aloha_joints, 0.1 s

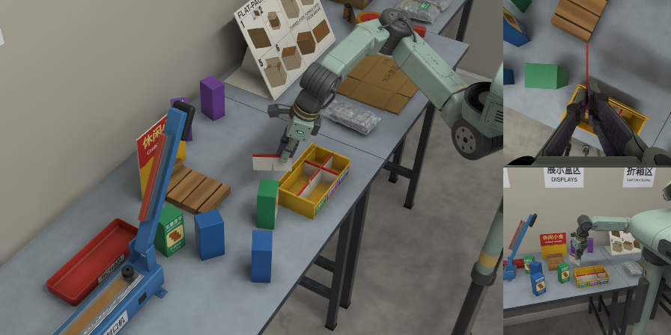R joints 29 106 -75 117 -84 89 64, 634 249 955, 26 10 -96, 44 -90 2, 2. Torso joints 618. Base. Camera 32 1394 2098, 38 -63 -68, -85 -53 1
[0.499, 1.853, -1.315, 2.035, -1.469, 1.561, 1.124, 0.02, 0.618, 0.000, 0.000, 0.000]

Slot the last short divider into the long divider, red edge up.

[0.550, 1.908, -1.293, 2.213, -1.447, 1.580, 1.512, 0.00, 0.617, 0.000, 0.000, 0.000]
